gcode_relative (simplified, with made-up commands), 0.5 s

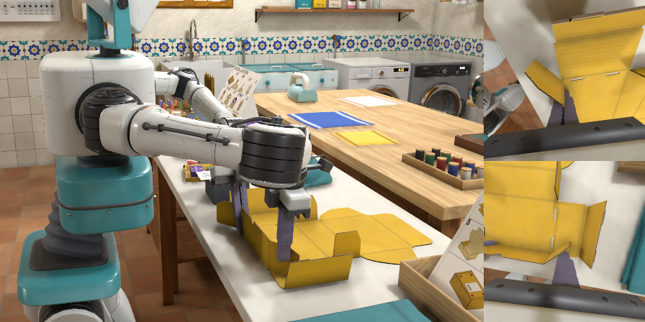R 389 -192 59, 0 9 -100, -1 -100 -9, 0. L 372 44 19, 0 -38 -92, 100 0 0, 3. Base. Camera 1 -1149 578, 28 91 -29, 96 -29 1

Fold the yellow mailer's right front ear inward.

T1 G91 G1 X25.4 Y48.9 Z0.3 A-0.2 B-0.2 C0.1 S0.2
T2 G91 G1 X0.0 Y0.0 Z0.0 A0.0 B0.0 C0.0 S0.0
